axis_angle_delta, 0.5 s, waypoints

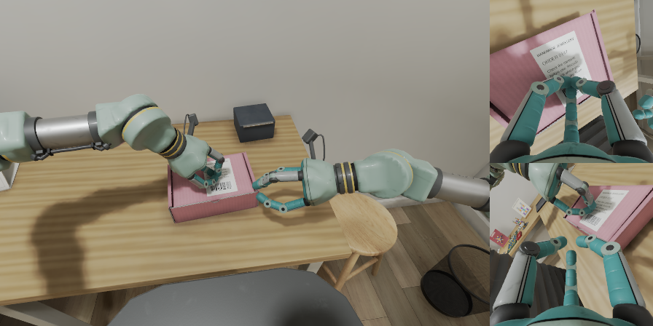R 413 -91 941, 26 90 -35, 22 -41 -89, 18, tips 0 -16 146, 15 9 147, -15 8 147. L 506 9 893, 20 -45 -87, 17 -86 49, 0, tips 0 7 145, 5 -4 146, -6 -4 145. Base. Head -8 46. Camera 106 -12 1347, 68 -9 -72, -14 -99 0

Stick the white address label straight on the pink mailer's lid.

right position: 0.0 0.0 0.0; rotation: -0.98 -0.20 -0.05 0.1; gripper: 1.8; thumb: 0.0 0.0 0.0; index: 0.0 0.0 0.0; middle: 0.0 -0.1 0.0
left position: -3.1 -0.3 -0.7; thumb: 0.0 0.1 0.0; index: -0.1 0.1 -0.1; middle: 0.1 -0.1 -0.1
base: 0.0 0.0 0.0
